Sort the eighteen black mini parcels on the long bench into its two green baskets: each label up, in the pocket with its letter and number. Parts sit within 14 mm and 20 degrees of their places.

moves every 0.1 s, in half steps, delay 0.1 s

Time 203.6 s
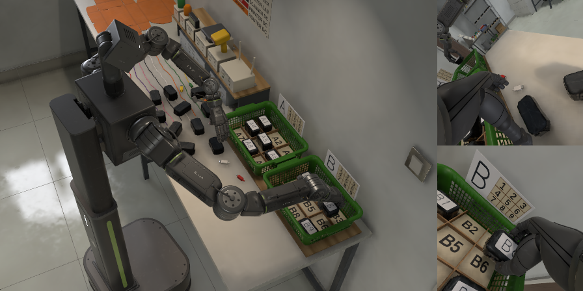C547 R606855510505600503590495544045t513509604i518567605m504567605r490568602l477566592e512806474 L503867613500600500465500594081t513515601i518407602m503405603r490406599l477408583e439787662

hold
hold
R495496503
hold
hold
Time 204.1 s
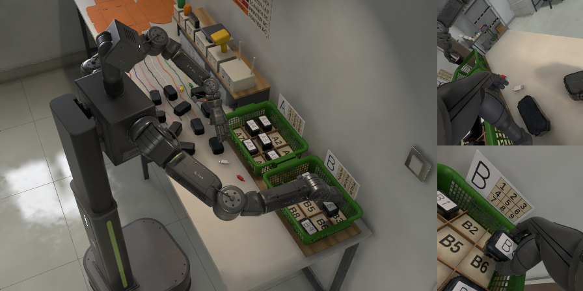C547 R605855511505600503590495544045t513509604i518567605m504567605r490568602l477566592e512806474 L503867612500600500465500594081t513515601i518407602m503405603r490406599l477408583e439787662

hold
R496512500 L497512499
R496530500 L496526500
R495556498500498500500 L495546498
R495576498500496500500 L493562499
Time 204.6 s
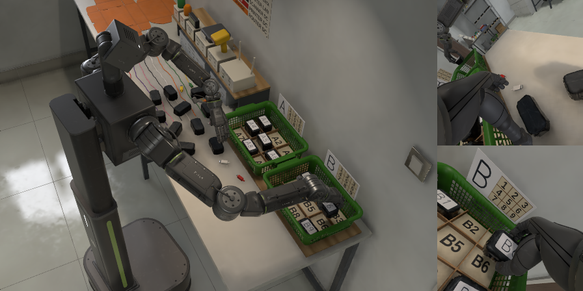C547 R605858510505600503590494543045t513509604i518567605m504567605r490568602l477566592e512808475 L503870612500600500465500594081t513515601i518407602m503405603r490406599l477408583e439789661

R494588496 L492572497
R493588499 L493572499
R494574501 L496560500
R496554500t500515498i499492499m500495499 L496544500t500497502i500502502m500504502r500502501l500505503
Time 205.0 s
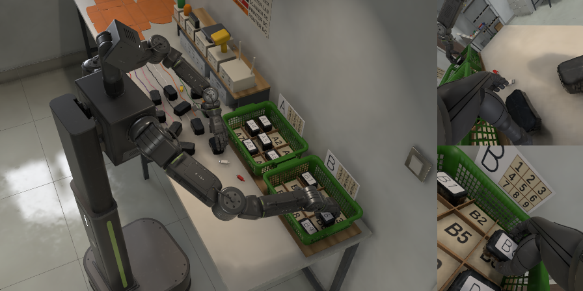C547 R605874510504600503589495545045t513509604i518567605m504567605r490568602l477566592e512815481 L502883612499600500465500594081t513515601i518407602m503405603r490406599l477408583e440798658

R496532500t500505500i500497500m500498500r500499500 L497526499t500492503i500507503m500509502r500507503l500509506
R496514500t500499500i500501500m500501500r500501500l500501500 L497514499t500488503i500512503m500513501r500511503l500510506
Rt500499500i500502500m500502500r500502500l500502500 Lt500488502i500512502m500512501r500510502
R497496499t500499500i500502500m500502500r500503500l500503500 Lt500503499i500496499r500511500l500505502
